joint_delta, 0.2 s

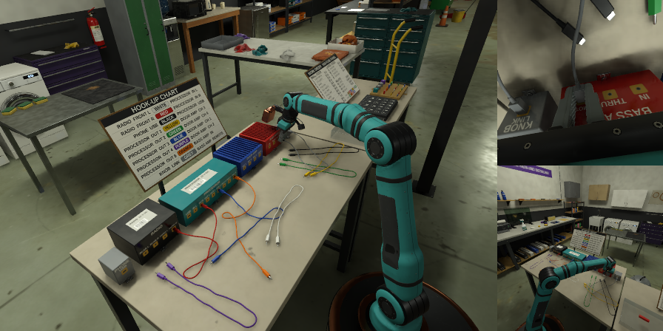R joints 48 16 85 9 66 -33, 628 -579 49, 27 -8 -96, 31 95 0, 15. Base. Camera 362 739 815, 27 -78 -57, -96 -29 -5

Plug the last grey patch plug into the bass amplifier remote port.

R498505494503495502485 B500500500
